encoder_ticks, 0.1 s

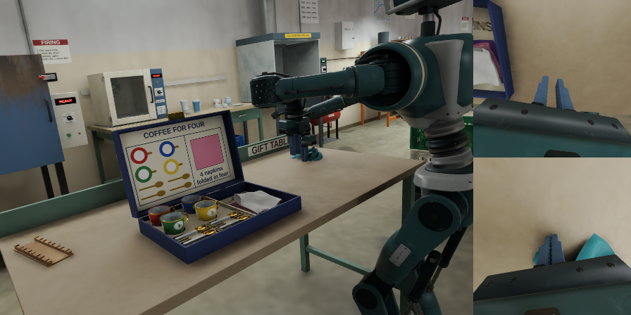R joints 75 8 -100 31 -87 71 -69, 619 -161 12, 0 0 -100, 100 3 0, 2. L joints 89 44 -97 113 -94 84 59, 412 162 145, 0 0 -100, -18 -98 0, 16. Torso joints 421. Base. Camera -374 1139 449, 73 -64 -24, -67 -73 -10
2905,2142,915,2396,1053,2861,1265,2,3058,2553,948,3332,979,2999,2716,16,421,0,0,2048

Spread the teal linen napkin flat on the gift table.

2909,2149,914,2410,1052,2863,1272,0,3058,2553,948,3333,979,2999,2716,16,421,0,0,2048
